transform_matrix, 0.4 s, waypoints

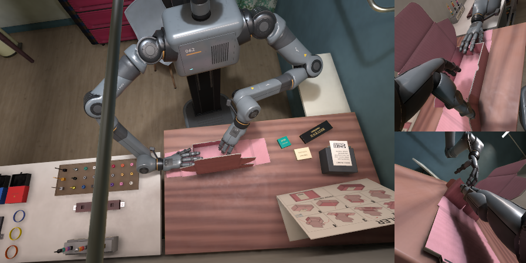R 440 -200 794, 12 58 -80, 7 80 59, 28, tips 58 103 74, 33 144 95, 6 152 102, -22 143 97. L 411 21 905, -5 5 -100, -65 75 7, 96, tips 17 13 122, 29 -106 123, 6 -107 125, -18 -107 121. Base. Camera 692 -101 1858, -35 -2 -94, 22 97 -10
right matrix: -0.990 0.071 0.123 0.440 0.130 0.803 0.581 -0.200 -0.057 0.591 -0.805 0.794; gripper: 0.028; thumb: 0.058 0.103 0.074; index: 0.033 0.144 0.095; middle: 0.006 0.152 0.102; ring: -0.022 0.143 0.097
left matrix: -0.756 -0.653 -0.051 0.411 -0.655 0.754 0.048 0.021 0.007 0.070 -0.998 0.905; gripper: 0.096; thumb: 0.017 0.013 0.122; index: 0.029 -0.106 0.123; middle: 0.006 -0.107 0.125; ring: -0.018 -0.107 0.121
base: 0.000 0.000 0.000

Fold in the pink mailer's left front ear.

right matrix: -0.991 0.085 0.103 0.438 0.127 0.841 0.526 -0.203 -0.042 0.534 -0.844 0.773; gripper: 0.013; index: 0.032 0.133 0.107; middle: 0.006 0.153 0.101; ring: -0.020 0.127 0.112
left matrix: -0.903 -0.431 -0.005 0.405 -0.430 0.902 -0.037 0.064 0.020 -0.031 -0.999 0.902; index: 0.029 -0.107 0.123; ring: -0.018 -0.106 0.121
